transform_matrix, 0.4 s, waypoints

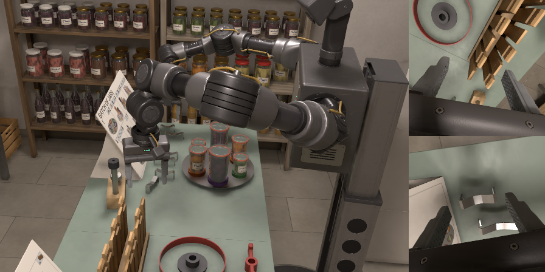R 636 -398 69, 0 0 -100, -97 -23 0, 79. L 501 390 301, 0 0 -100, 92 38 0, 77. Base. Camera 223 1322 993, 12 -86 -50, -99 -16 4
right matrix: 0.234 -0.972 -0.001 0.636 -0.972 -0.234 0.001 -0.398 -0.001 0.000 -1.000 0.069; gripper: 0.079
left matrix: -0.385 0.923 -0.001 0.501 0.923 0.385 0.001 0.390 0.002 -0.001 -1.000 0.301; gripper: 0.077
base: 0.000 0.000 0.000

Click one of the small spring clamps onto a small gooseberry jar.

right matrix: 0.226 -0.974 0.000 0.634 -0.974 -0.226 0.000 -0.390 0.000 0.000 -1.000 0.023
left matrix: -0.385 0.923 0.000 0.501 0.923 0.385 0.004 0.390 0.004 0.001 -1.000 0.301
